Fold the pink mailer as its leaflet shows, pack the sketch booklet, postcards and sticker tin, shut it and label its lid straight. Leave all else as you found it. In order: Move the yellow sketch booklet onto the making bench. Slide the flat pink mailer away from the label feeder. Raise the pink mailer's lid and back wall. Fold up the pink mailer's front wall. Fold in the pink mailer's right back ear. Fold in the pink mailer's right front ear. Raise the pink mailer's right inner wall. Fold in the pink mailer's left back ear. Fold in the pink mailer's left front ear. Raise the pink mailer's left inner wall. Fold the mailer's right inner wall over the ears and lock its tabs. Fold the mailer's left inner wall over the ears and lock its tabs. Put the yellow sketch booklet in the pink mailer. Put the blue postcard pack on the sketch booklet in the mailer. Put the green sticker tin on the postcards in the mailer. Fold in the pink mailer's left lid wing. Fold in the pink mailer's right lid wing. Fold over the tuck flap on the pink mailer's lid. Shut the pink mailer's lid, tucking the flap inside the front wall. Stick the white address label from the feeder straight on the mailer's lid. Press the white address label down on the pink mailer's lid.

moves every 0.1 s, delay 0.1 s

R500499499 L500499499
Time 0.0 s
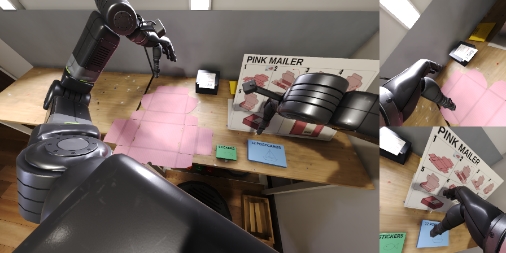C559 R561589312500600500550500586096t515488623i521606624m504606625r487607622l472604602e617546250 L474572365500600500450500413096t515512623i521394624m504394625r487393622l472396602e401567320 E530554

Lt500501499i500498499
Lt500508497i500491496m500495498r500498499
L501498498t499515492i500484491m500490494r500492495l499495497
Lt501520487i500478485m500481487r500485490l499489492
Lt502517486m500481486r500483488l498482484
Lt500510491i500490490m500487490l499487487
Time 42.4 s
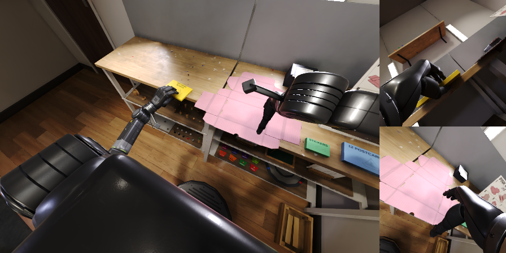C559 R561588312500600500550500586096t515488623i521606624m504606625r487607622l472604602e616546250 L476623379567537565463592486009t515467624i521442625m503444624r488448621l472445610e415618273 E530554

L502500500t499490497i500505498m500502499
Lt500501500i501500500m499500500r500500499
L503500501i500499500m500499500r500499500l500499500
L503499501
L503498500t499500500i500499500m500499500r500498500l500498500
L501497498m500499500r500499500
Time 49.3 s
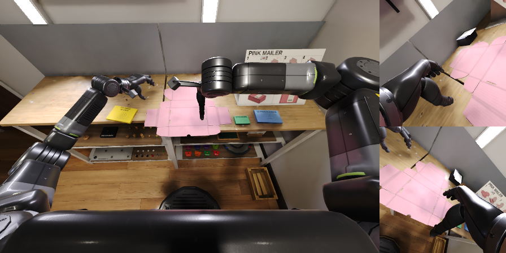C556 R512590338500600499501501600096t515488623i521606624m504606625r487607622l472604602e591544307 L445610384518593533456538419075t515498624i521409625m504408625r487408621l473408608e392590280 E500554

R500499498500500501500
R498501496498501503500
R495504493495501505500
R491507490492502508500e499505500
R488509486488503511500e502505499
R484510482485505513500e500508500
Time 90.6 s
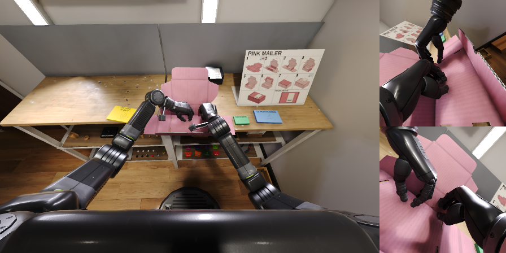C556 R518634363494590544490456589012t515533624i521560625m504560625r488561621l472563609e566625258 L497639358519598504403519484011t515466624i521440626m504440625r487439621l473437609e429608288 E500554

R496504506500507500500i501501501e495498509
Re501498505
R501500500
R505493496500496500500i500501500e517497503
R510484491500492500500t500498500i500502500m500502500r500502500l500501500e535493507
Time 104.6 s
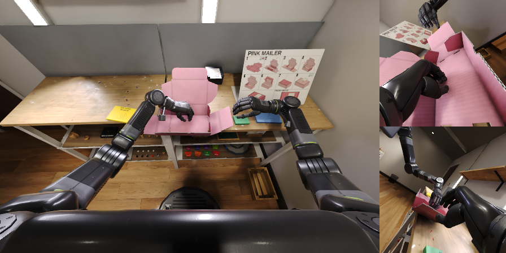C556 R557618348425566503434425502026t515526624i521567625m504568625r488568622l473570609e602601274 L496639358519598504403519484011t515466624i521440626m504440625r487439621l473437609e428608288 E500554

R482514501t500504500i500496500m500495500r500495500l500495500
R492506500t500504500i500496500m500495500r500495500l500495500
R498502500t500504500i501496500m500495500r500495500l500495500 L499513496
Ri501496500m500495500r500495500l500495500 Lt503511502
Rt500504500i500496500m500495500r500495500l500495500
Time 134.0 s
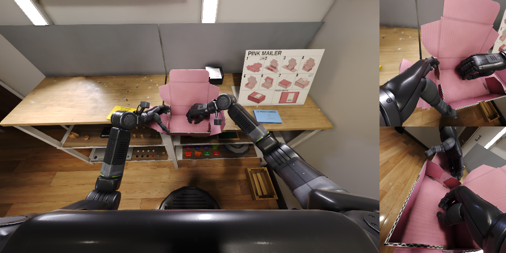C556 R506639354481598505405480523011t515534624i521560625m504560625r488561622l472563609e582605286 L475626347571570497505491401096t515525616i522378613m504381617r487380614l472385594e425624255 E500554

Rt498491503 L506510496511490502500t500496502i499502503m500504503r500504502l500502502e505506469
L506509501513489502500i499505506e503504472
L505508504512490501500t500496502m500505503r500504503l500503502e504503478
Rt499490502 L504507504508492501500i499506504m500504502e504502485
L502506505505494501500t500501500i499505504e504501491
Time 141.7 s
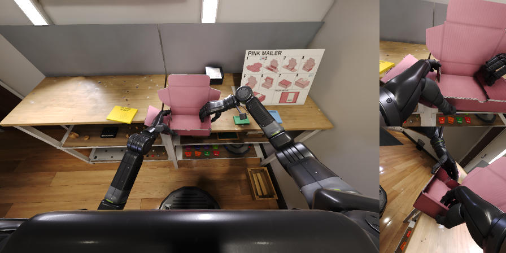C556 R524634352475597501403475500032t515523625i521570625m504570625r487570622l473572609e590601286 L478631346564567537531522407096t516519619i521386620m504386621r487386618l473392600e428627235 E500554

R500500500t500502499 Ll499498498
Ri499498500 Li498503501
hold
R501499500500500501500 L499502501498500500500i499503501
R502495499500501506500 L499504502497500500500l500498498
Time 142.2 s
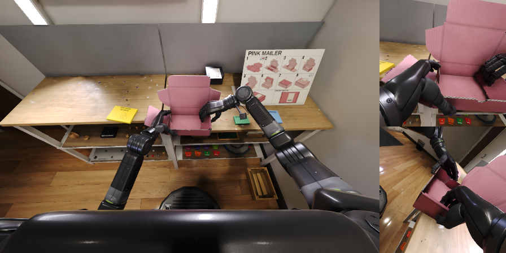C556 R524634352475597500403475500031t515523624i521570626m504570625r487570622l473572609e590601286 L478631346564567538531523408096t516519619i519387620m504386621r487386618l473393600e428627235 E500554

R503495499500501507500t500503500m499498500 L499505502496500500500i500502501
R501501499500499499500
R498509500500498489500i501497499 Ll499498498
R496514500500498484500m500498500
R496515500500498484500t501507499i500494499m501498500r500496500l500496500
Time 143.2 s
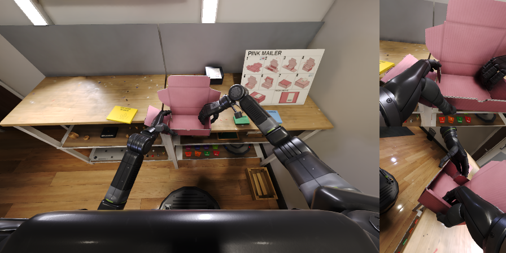C556 R525638352493600500400493495019t516532623i520566625m504566624r487564622l473565609e588598289 L478632346564567537531521407096t515519619i522387620m504386621r487386618l473394601e428627236 E500554

R502503501500498499500
R502503501500498499500i500484495r501497499 Li495504502
hold
R501504501
R501505501t501522491i500484495
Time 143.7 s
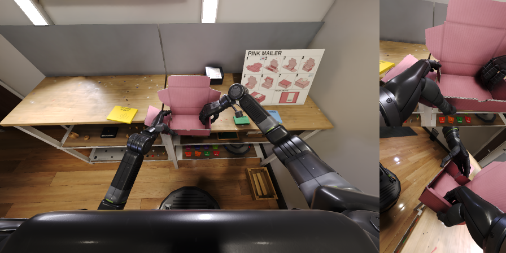C556 R526638352494600500400494492015t516534623i521564625m504564624r488562621l473563609e588598290 L478631347564567537531521407096t515519619i521387621m504386621r487386618l473394601e428627236 E500554

R501507501 Li496504501
R501508500
R501508500 Li496503500
hold
hold
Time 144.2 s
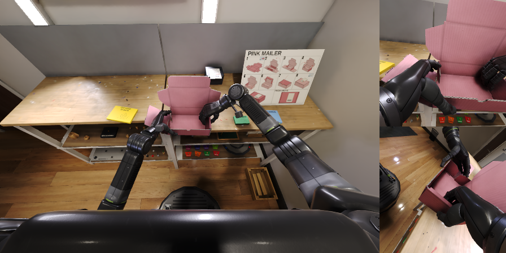C556 R526638352494600500400494492014t516534623i521564624m504563624r488562621l473563609e588598291 L478631347564567537531521407096t515519619i521387620m504386621r487386618l473394601e428627236 E500554

hold
hold
L500504500496501500500t500504498i497500498m500496497r500496497l499492494
L500502498495503500500i497500499m500497498r500497497
L499499498494504499500t500505497i497498498m500496497r500496497
L497494499494504499500t499503498i497500499
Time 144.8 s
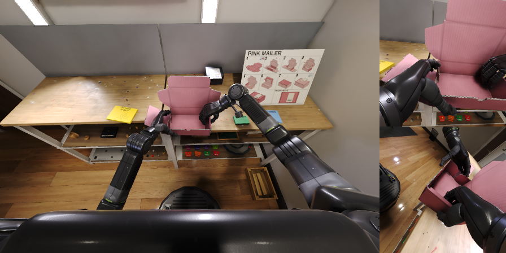C556 R526638352494600500400494492014t516534623i521564624m504563624r488562621l473563609e588598290 L478632346564568535530520407096t516521618i520385618m504385620r487384617l473391599e427627237 E500554

L495487498494504501500i498500499l499497497
L494480498495504503500t500499501i501502501m500503502r500503502l499500500
L494476498495504504500t500496502i503501502
L495477498496503505500t500495503i503504504m500505503r500505503l499502501
L498483497498501505500t500495502i502502502m500505503r500505503l500502501
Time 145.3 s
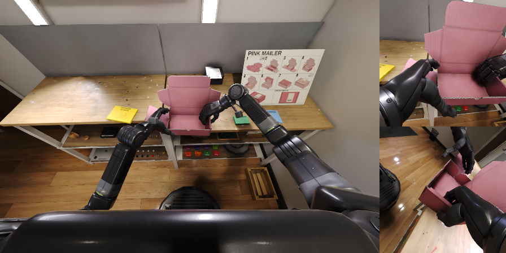C556 R526638352494600500400494492014t516534623i521564624m504563624r488561621l473563609e588598290 L476625344565572524522512403096t515523617i519384617m504384620r487384616l472390598e420625243 E500554

L502490495501500505500t500494503i501505503m500505503r500505503l500504502
L506493494503499505500t500496503i500505503m500504503r500505503l499502502
Rt500521492r500498500 L509491493504498505500t500496503i500507505m500505503r500505503l499502502
L512489492506497505500t500496502i500505503m500505502r500505502l499502501
L514488492507497505500t500493503i500506503m500506501r500505501l500503502
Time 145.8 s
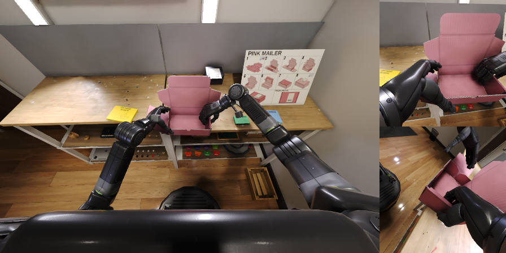C556 R526638352494600500400494492014t516534623i521564624m504563624r488561621l473563609e588598290 L477619341558577526522516404096t515516621i521390622m504391624r487391621l472396602e421625245 E500554

L516488493507497505500i500506502m500505500r500505500l500503502
L518488494507497504500t500494502i500507501m500505500r500505500l500503501e516504497
L520490494507498504500t500494501i500507501m500505500r500505500l500504502e511502500
L521494495506499505500t500492500i500505500m500505500r500505500l500501501e505501504
Rm501496499r500497499 L523497496505499505500t500491500i500505500m500505500r500505500l500501501e504500507
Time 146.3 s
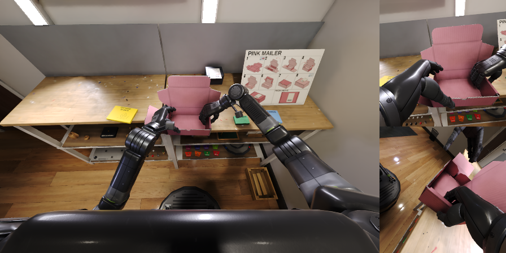C556 R526638352494600500400494492013t516534623i521563624m504563623r488561621l473563609e588598290 L485613337550578538525530408092t515507625i521401626m504400625r487399621l472402606e429627243 E500554

L525500497505498505500t500495500i500506500m500507500r500507500l500503502e505500509
L526500497505498505500t500495500i500504500l500504502e506500510
L527501497505499505500t500496500i500506500m500507500r500507500l500506502e507500511
L527502497505499504500t500496500m500505500r500505500l500505502e508499513
L527502498504499504500t500494500i500506500m500507500r500507500l500506501e509499514
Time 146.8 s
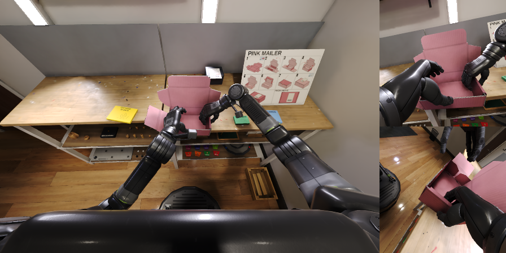C556 R526638352494600500400494492013t516535623i521563624m505562623r488560621l473563609e588598290 L496612335542578546524540411075t515498625i521408626m504408625r488407621l473407608e432627247 E500554

L526502498504499505500t500491500i500504500r500505500l500507501e513499510
Rt499521491i499487496m500497499 L525503499505500505500t500489500i500506500m500507500r500507500l500507500e517501504
L523504499505500504500t500491500i500509500e517502500
L521504499504500503500t500496500i500506500m500507500r500507500l500504500e515501500
L519503500504501502500t500497500i500505500l500504500
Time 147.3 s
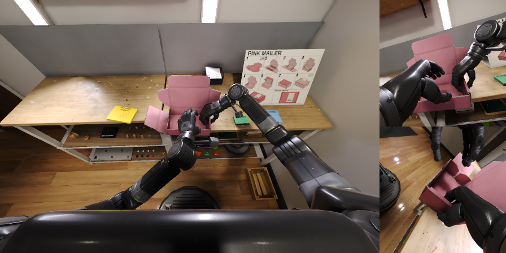C556 R526638352494600500400494492012t516535622i521563624m505562623r488560621l473563609e588598290 L510613334535576554522550416052t515485625i521418626m504418625r488418621l473418609e439627251 E500554

L516504502504502502500t500495500i500505500m500507500r500507500l500507500
L514506503504503502500t500492500i500505500l500504500
L514506504504503502500t500494500i500507500m500507500r500507500l500506500
L513506505504504501500t500496500i500506500
L512506506504505501500t500494500i500508500m500507500r500507500l500507500
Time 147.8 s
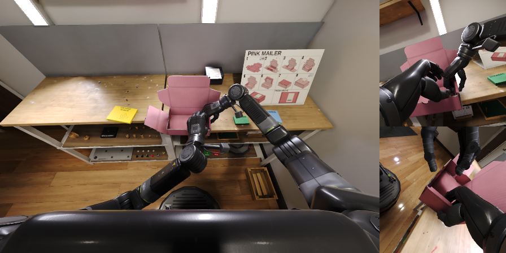C556 R526638352494600500400494492012t516535622i521563624m505562623r488560621l473563609e588598290 L519616334533574559517557419036t515478625i521427626m504427625r488427622l473425609e443627252 E500554

L510506507504505501500t500496500
L509506507503505501500t500495500i500506500m500505500r500505500l500505500
L507506506502504501500t500495500i500506500m500505500r500505500l500505500
L505505504502504500500t500495500i500506500m500505500r500505500l500505500
Rt499519492 Lt500495500i500506500m500505500r500505500l500505500
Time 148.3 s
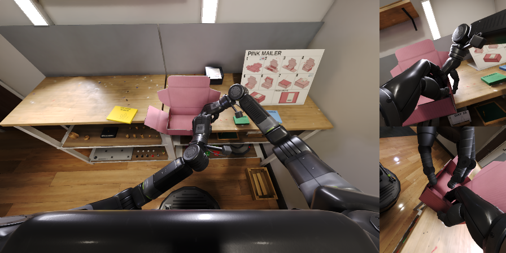C556 R526638352494600500400494492012t516535622i521563624m505562623r488560621l473563609e588598290 L525619337537571561509562422020t515471625i521437626m504435625r488435622l473433609e442627254 E500554

Lt500495500i500505500m500505500r500505500l500505500
L499500501t500495500m500505500r500505500l500505500
Lt500493498i500505498m500502499
Lt500498500i500500499m500502500
L499503503i500499500
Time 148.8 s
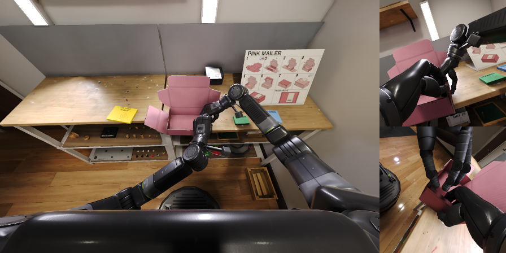C556 R526638352494600500400494492012t516535622i521563624m505562623r488560621l473563609e588598290 L525620337538570561508563423005t515463624i521445625m504443625r488443622l473441609e442627255 E500554

L499509505
L499513506e497500502
L499514504e496500501
L498515502t499501500
L497516502
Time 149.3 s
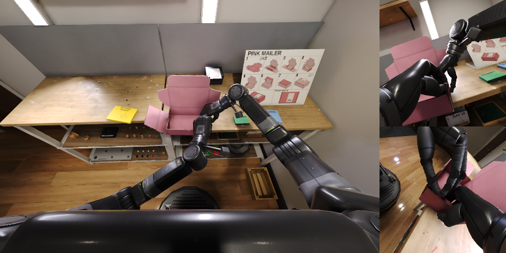C556 R526638352494600500400494492012t516535622i521563624m505562623r488560621l473563609e588598290 L525623339539569561508563423002t517460624i521443625m504444625r488443622l473441609e441627255 E500554

L497516502t495509502
L496515503t494512503
Rt500522492i499484496m500494499r501497499l500497500 L497514503t492516504
Lt490519505
Lt489521505
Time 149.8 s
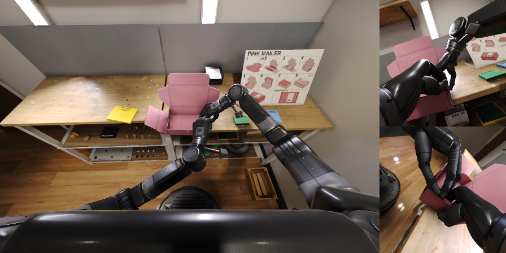C556 R526638352494600500400494492011t515536622i521562624m505562623r488560621l473563609e587598291 L525625339540568561508564424000t521451620i521441626m504443625r488443622l473441609e440627254 E500554

Lt487524506
Lt486526506
Lt485528506
L497514503t484530505
Rt500520492i500487495m500496498r500498499 Lt483533505
Rt499515494i500490496m500497499r500499500 Lt483535504
Rt499512496i500491497m500498499 Lt482537504
Rt498510497i500492498m500499500 Lt481538504
Rt498508498i500493499 Lt480539503
Rt498507498i500494499 Lt480540503
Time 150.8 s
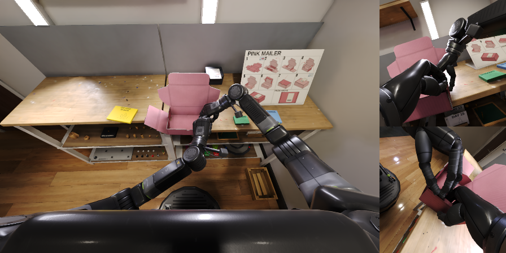C556 R526638353494600500400494492012t515535623i520562625m504562624r488560621l473561609e587598291 L525625339540568562508564424000t519454621i521442626m504444625r488443622l473441609e440627255 E500554

Rt498506498i500493498r500499500 Lt480540502
Rm500499500
Rt499505499 Lt480540502
hold
Rt500513496i500490497m500497499r500498499 Lt480539502
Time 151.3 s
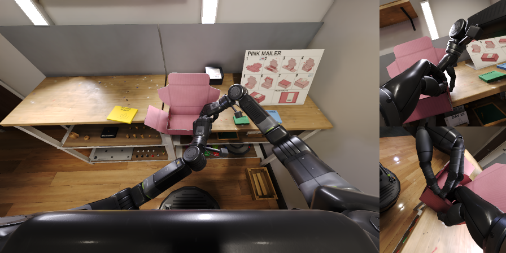C556 R526639352494600500400494492013t514534623i520563625m504562624r488560621l473561609e587598291 L526624339540568562508564424000t517456622i521443626m504444625r488443622l473441609e441627255 E500554

Rt502523491i500485495m500494498r500497499
Rt502524490i500484495
Rt503524490i499483494m500493497l500499500
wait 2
Rt502518493i500487496m501495498
Rt501513495i501489497m501496499r500498499
Rt501510497i501491498
Rt501508497i500492498m500497499r500499500
Rt501507498i500493498
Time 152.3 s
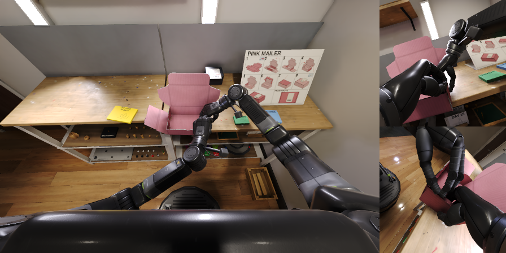C556 R526639352494600500400494492013t514534623i520563625m504562624r488560621l473560609e587598291 L526624339540568562508564424000t517456622i521443626m504444625r488443622l473441609e441627255 E500554

Rt501506499m500498500r500499500
R501506501t501505499i500494499
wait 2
Rt501512497i500489497m500496499
Rt503522491i499484494m500493497r500498499
Rt503525490i499482494r500497499
Rt503526489i499481493m500492496l499499500
Rt503525490m500492497 Lt482539502
Rl500499500
hold
Lt483539502
hold
Rt503519493i501486496m501494498r500498500
Rt502514495i501488496m501495498r500499500 Lt484539502
Rt501511497i500490498m500496499
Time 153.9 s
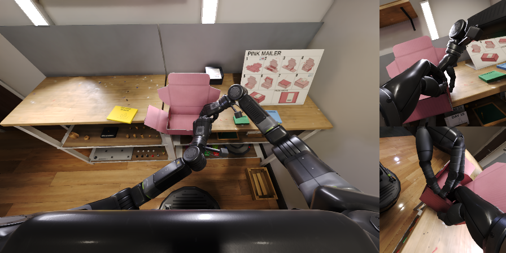C556 R525639352494600500400494492012t515535623i520562625m504561624r487560621l473559609e587598291 L526624339540568562508564424000t517457622i521443626m504444625r488443622l473441609e441627255 E500554

Rt501508498i500491498
Rt500507498i500492498m500497499 Lt484538503
Rt501506498i500493498 Lt484537503
Lt484536503
Rt500505499m500498500r501500500
Ri500494498 Lt485535504
Rt500507498i499492497m500498499
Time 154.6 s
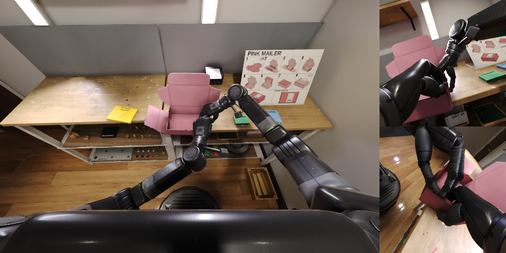C556 R525639352494600500400494492013t515534624i521562626m504561624r488560621l473559609e587598291 L526624339540568562508564424000t517457621i521443625m504444625r488443622l473441609e441627255 E500554

Rt502517494i499487496m500495498r500499500 L496519503t485534504
Rt503527489i499482494m500492497r500498499 L496521503
Rm500492497r500497499 L496522503
Ri500481493 L497522503
L497522503
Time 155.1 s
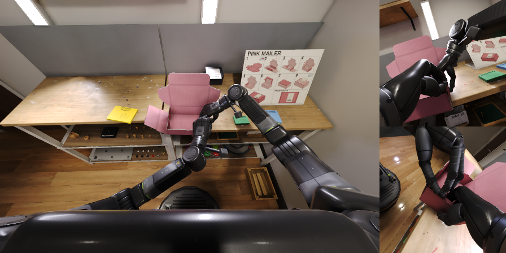C556 R526639352494600500400494492012t515535623i520562626m504561625r488560621l473559609e587598291 L526624339540568562508564424000t518456621i521443626m504444625r488443622l473441609e440627255 E500554

Lt484538504
hold
L496521504
Lt484540504
Rt502520492i498485495m501493497r500498500 Lt489529505
Rt502517494i499487496m500495498r500499500 Lt495511503i500504499m500501499
Rt502514495i499489496 Lt496503501i500506498m500503499
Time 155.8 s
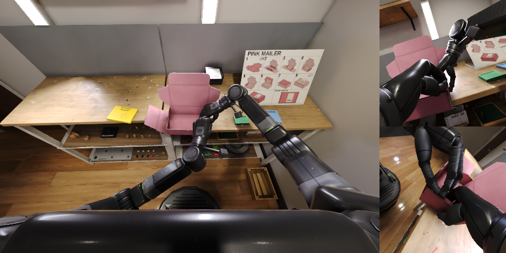C556 R526639353494600500400494492011t515535623i521562625m504561624r488560621l473559609e587598291 L526625339540568562508564424000t519454621i521442626m504444625r488443622l473441609e440627255 E500554

Rt501512496i500490497m500496498 Lt495506502i500506498m500503499r500506500l499504500
Rt501511497 Lt495507503l500506500
Rt501510497i500491498 Lr500499500l500501500
Rt501509497m500497499 Lt493509504l500497500
Lt493509504i499509497
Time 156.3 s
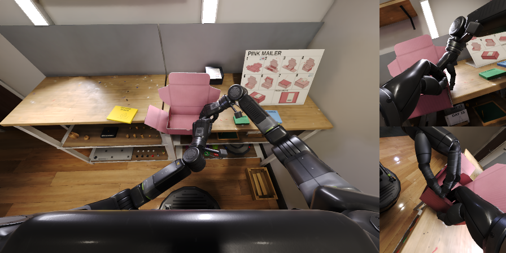C556 R526639352495600500400495492012t515534624i521562625m504561624r488559621l473559609e587598291 L525627339539568562508564424000t524447618i522440626m504445625r488448622l473446609e440627254 E500554

Ll500497500
Rm500498499 Lt492510505
Rt501508498
Ri499492497
Lt492511505
Lr500506500l500506500
Ri500493498
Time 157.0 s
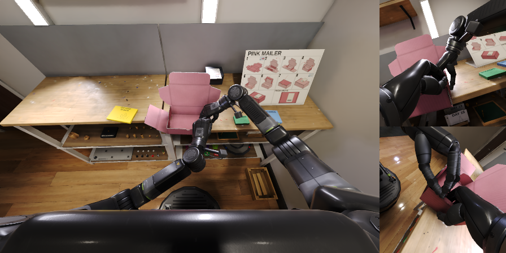C556 R526639352495600500400495492012t515534624i520561625m504560624r488559621l473559609e587598291 L525627339539568561508564424000t524446617i522439626m504445625r488444622l473441609e440627253 E500554

hold
Lt492512506i499509498
Rt501510498i500492498
Rt502518494i500488496m501496499r500499500 L499507502
Rt503526489i500483494m501493498r500498499 L500502502t492512505l500501500
L500495502t492513505r500501500
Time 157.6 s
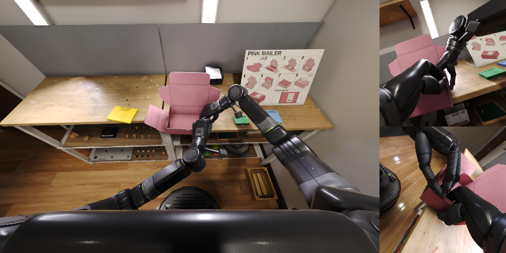C556 R526639352495600500400495492010t515535624i521561625m504560624r488559621l473559609e587598290 L525627339539569561508564423000t524446618i521439627m504446625r488449622l473447609e440627253 E500554

Rt503526488i499482493m500493497r500497499l500499500 L501489502t492513505i499506498m500499500r500494500l500494500
Rt503523490m500495498r500499500l500498500 L501486500t493511504
Ri499484494m500494498 L501485499t495508503
Rr500499500 L499490500t498505502i500499500m500498501e500499506
hold
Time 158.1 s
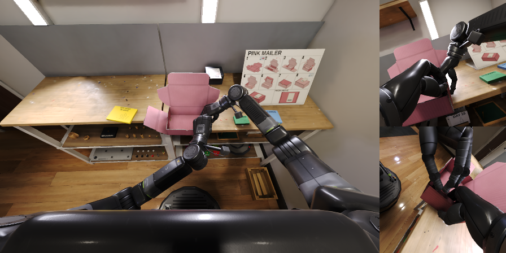C556 R526640352495600500400495492003t515539622i521558625m505557624r488557620l473557609e587598290 L525621339538570560508563423000t516460623i520445625m504445625r488444622l473441609e441627254 E500554

L499499500
hold
Rr500498499
R499499500 L499499500
hold
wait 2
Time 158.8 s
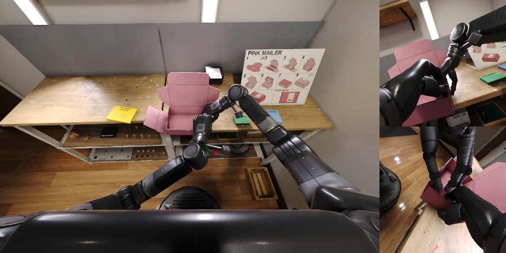C556 R526639352495600500400495492003t516539623i521558625m505557624r488556620l473557609e587598290 L525620339538570560508563423005t515463625i521443625m504444625r488444622l473441609e441626255 E500554

hold
R499501499
R498502499 L500500500
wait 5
L498499499
L498499498
hold
